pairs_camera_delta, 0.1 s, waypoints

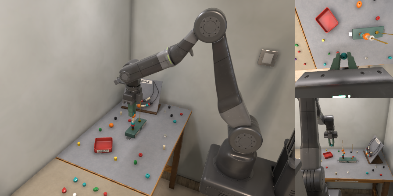R -74 72 1027, -6 88 46, 40 -41 82, 20. Base. Camera 748, 5 -88 -47

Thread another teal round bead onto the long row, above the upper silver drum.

position x=+2 y=-28 z=+13 rotation rx=+0.5 ry=+0.0 rz=+0.1 grip=-3 | base forward=+1 left=+0 turn_left=+0.0
